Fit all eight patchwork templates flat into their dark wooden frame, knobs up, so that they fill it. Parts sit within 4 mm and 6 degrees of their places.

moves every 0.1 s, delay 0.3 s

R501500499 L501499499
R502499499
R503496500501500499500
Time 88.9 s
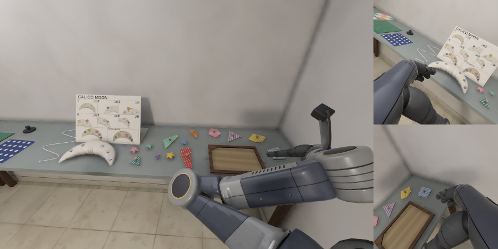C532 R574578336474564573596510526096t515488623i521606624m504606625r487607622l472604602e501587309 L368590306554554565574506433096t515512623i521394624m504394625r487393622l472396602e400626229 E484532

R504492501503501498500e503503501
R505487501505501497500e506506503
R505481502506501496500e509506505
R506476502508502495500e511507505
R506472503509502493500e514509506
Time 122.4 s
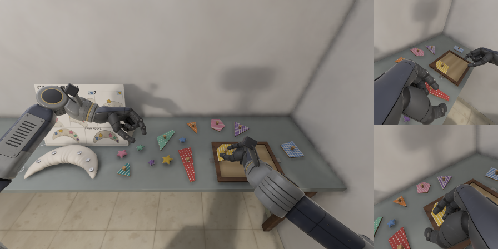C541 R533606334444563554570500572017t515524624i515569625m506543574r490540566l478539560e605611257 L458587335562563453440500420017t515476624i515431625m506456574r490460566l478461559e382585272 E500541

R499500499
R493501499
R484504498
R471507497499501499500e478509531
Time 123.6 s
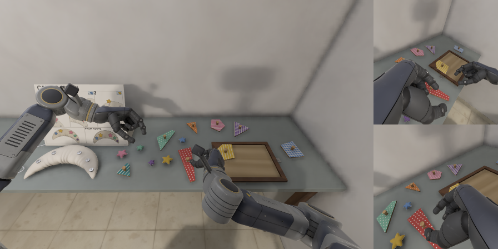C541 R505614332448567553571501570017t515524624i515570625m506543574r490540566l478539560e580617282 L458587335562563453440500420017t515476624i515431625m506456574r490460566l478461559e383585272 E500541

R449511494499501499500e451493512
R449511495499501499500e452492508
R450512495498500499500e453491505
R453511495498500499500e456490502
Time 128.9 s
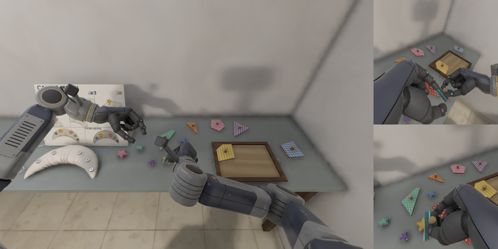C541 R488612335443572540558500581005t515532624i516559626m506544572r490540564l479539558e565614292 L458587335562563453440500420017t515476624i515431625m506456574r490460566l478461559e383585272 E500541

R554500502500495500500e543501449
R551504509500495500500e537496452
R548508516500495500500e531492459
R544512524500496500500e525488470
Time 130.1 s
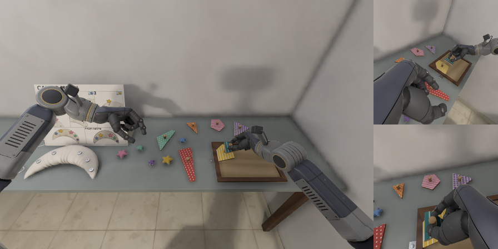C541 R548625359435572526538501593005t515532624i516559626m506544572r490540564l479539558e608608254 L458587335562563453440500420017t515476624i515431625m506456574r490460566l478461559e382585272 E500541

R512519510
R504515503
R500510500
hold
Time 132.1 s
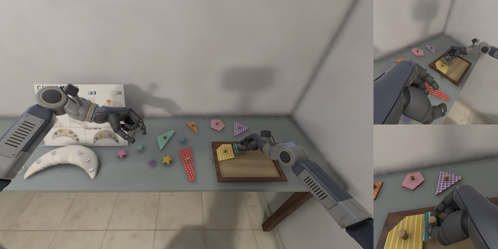C541 R561638368436572526536499593005t515532624i516560626m506544571r490541563l479539557e610606255 L458587335562563453440500420017t515476624i515431625m506456574r490460566l478461559e382585272 E500541

R500502499
R499501500
R498501501
R498500502
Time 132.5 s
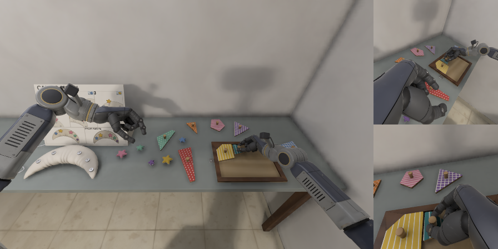C541 R561641368436572526537500593005t515532624i516560626m506544571r490541563l479539557e609606255 L458587335562563453440500420017t515476624i515431625m506456574r490460566l478461559e382585272 E500541

R498500501
R499500500
hold
hold
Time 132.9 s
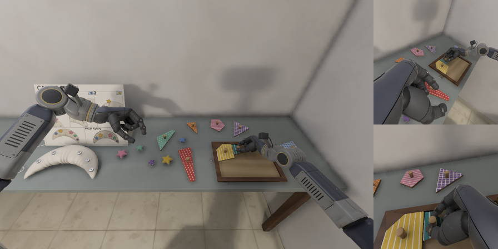C541 R561641369436572526537500593005t515532624i516560626m506544571r490541563l479539557e609606256 L458587335562563453440500420017t515476624i515431625m506456574r490460566l478461559e382585272 E500541

Rt500501500i500499500 L495503500
R500499499t500499500i500499500 L489508501
R500498499t500498500i500501500 L481514502
R500497499t500497500i500503500 L474519503
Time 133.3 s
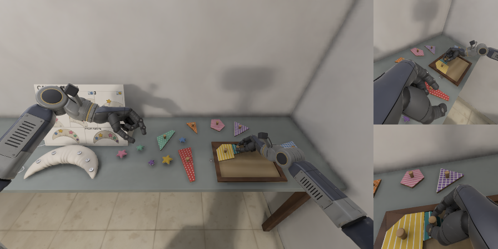C541 R560642369436572526537500593005t515532624i516560626m506544571r490541563l479539557e609607257 L458587335562563453440500420017t515476624i515431625m506456574r490460566l478461559e382585272 E500541

R500495499t500497500i499505500 L468524505
R500493499t500494500i499509500m500500501r500500501l500500501 L465526506e500505495
R500487500t500496500m500500502r500500502 L467524505e500503497
R501481501l500500502 L471521504e501503499
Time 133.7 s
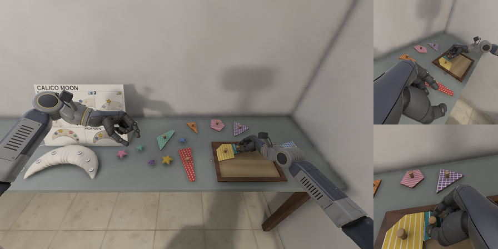C541 R560641369436572526537500593008t515530624i516561626m506544571r490541563l479539557e609606257 L450593336562563453440500420017t515476624i515431625m506456574r490460566l478461559e382588270 E500541

R507479505r500499501 L479516502e501501501
R514482510m500500501r500499501 L487510501
R524486519 L494504500
R532490526500501500500
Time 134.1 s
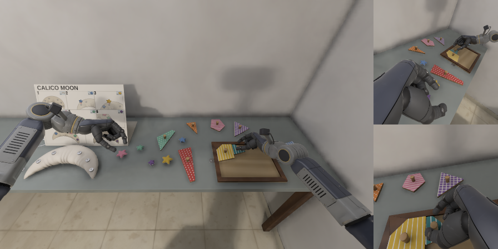C541 R561636370436572526537499593016t515525624i515569626m506544573r490541565l479539558e610604257 L436604339562563453440500420017t515476624i515431625m506456574r490460566l478461559e383591268 E500541

R537493530
R538494531500501500500
R536494530
R533494526501501500500
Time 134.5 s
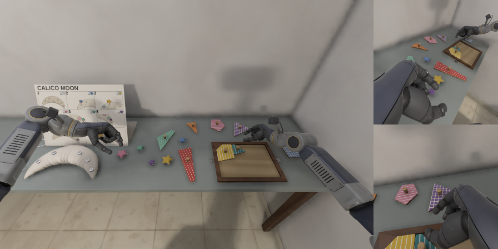C541 R570630378436572526537500593017t515525624i515569626m506544574r490540566l479539559e612599263 L432607339562563453440500420017t515476624i515431625m506456574r490460566l478461559e383591268 E500541

R525496519e494490520
R516497512500501500500e496491514
R507498505 L500499499
hold
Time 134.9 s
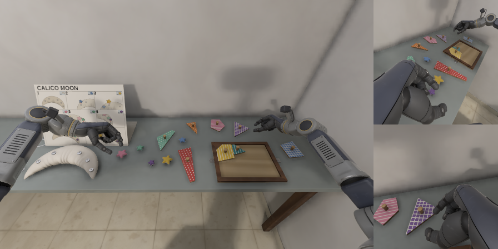C541 R586627391436572526538500593017t515525624i515569626m506544574r490540566l479539559e609595274 L432607339562563453440500420017t515476624i515431625m506456574r490460566l478461559e383591267 E500541

R500499499
hold
R499500500
R495502503
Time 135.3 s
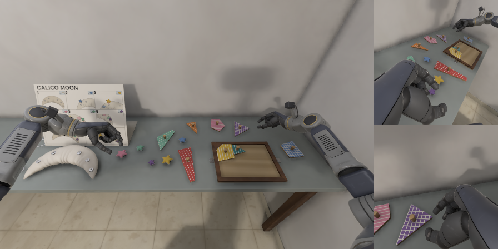C541 R590627395436572527539500592017t515525624i515569626m506544574r490540566l479539559e608592278 L432607339562563453440500420017t515476624i515431625m506456574r490460566l478461559e383591268 E500541

R490505507
R483510513
R477514518
R475516519500501499500
R476517518
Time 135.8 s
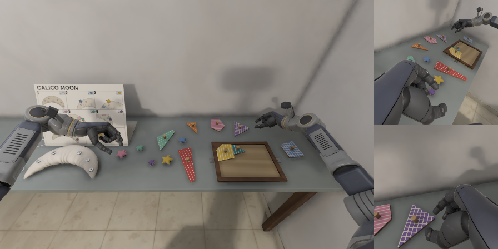C541 R587629397436572527539500592017t515525624i515569626m506544574r490540566l479539559e606593280 L432607339562563453440500420017t515476624i515431625m506456574r490460566l478461559e383591268 E500541

R482516513
R489514508
R494512505
R496510503
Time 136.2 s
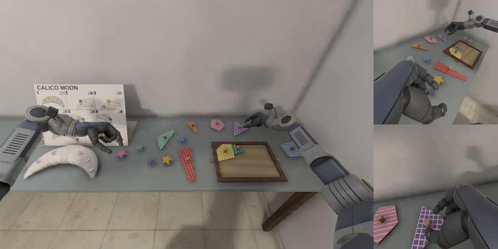C541 R577636406436572527539500592017t515525624i515569626m506544574r490540566l479539559e598594288 L432607339562563453440500420017t515476624i515431625m506456574r490460566l478461559e383591267 E500541

R497508501
R498505500
R499502499
hold
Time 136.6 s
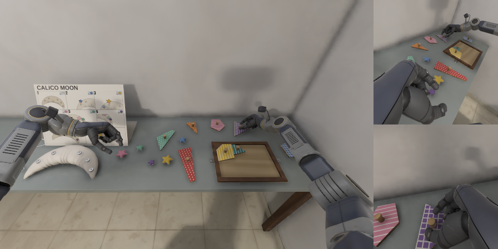C541 R574641408437572527539500592017t515525624i515569626m506544574r490540566l479539559e593596292 L432607339562563453440500420017t515476624i515431625m506456574r490460566l478461559e383591267 E500541

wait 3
Rt500504500i500494499
R499500498i500493499
Rt500504500
Rt500504500i500496500
